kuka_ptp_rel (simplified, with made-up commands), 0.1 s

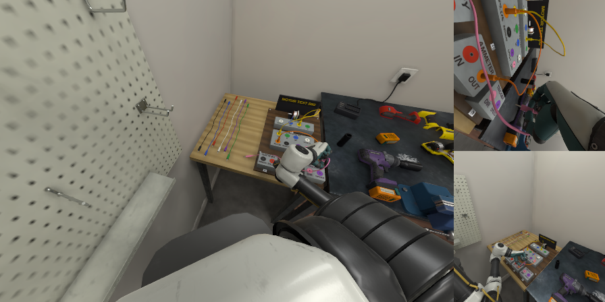R joints -26 42 123 -26 -106 34, 218 -524 138, -50 -64 -59, 77 -64 5, 0, tips 17 36 106, 19 55 108, 6 45 63, -10 43 56, -22 42 51. Torso joints 422. Base. Head -22 53. Camera 60 -33 666, 55 -22 -81, -37 -93 0

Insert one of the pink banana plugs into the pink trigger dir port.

PTP_REL {A1 0.01, A2 -1.25, A3 -1.43, A4 -1.04, A5 1.56, A6 0.14}
GRIP(0.3)
